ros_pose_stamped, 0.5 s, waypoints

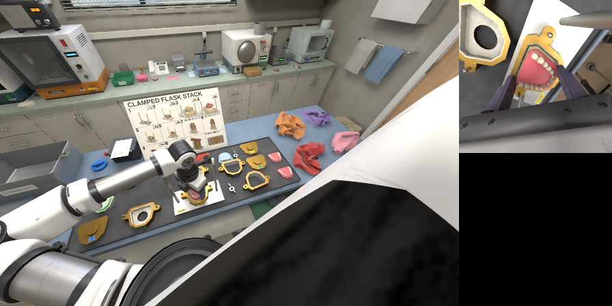R 549 -90 57, 1 1 -100, -91 -40 -1, 69. Base. Camera 235 -44 610, 55 -37 -75, -56 -83 0
pose: {position: {x: 0.5493, y: -0.0899, z: 0.0572}, orientation: {x: -0.838, y: 0.546, z: -0.002, w: 0.005}}
gripper: {position: 0.0688}
base: {forward: 0.0000, left: 0.0000, turn_left: 0.000}

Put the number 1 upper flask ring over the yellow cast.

pose: {position: {x: 0.5493, y: -0.0899, z: 0.0771}, orientation: {x: -0.838, y: 0.546, z: -0.002, w: 0.006}}
gripper: {position: 0.0779}
